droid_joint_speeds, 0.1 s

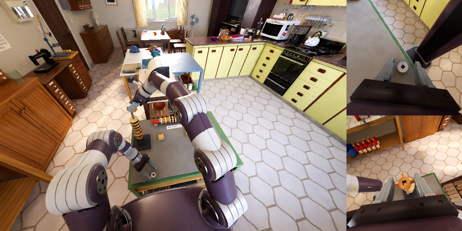R joints -18 35 13 55 -134 -62 -80, 566 124 406, 11 71 -70, 99 -15 0, 54. L joints 0 30 66 65 -140 -59 -163, 310 66 60, -46 -55 -70, -77 64 0, 52. Torso joints 715. Base. Camera 23 -15 834, 69 -14 -71, -19 -98 0

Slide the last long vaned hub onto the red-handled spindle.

[-0.03, 0.09, 0.00, -0.06, 0.01, 0.05, -0.01, 0.49, 0.00, 0.00, 0.00, 0.00, 0.00, 0.00, 0.00, 0.44, 0.000, 0.000, 0.000, 0.00]
